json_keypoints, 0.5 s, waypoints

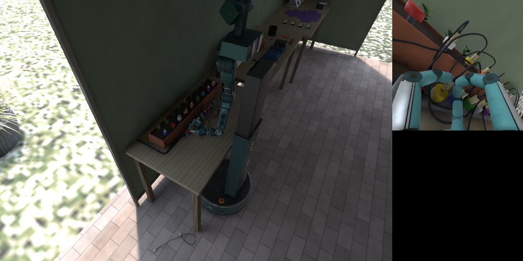R 316 36 898, 97 -26 -1, -25 -93 26, 6, tips 0 -19 137, 4 2 135, -8 5 136. Base. Camera -397 1081 2154, 37 -57 -73, -85 -53 -1
{"arm": {"points": [199.9, 67.5, 899.2, 319.0, 48.3, 894.8, 312.7, 24.5, 901.5], "thumb": [0.0, -19.2, 137.1], "index": [3.8, 2.2, 135.3], "middle": [-8.4, 4.9, 135.6]}, "base": [0.0, 0.0, 0.000]}

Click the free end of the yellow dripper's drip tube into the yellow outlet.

{"arm": {"points": [199.7, 67.1, 883.0, 319.2, 49.3, 878.1, 312.1, 22.6, 885.6], "thumb": [0.0, 5.8, 119.6], "index": [-17.1, -9.3, 110.8], "middle": [13.7, -7.7, 112.1]}, "base": [-0.1, 0.0, 0.001]}
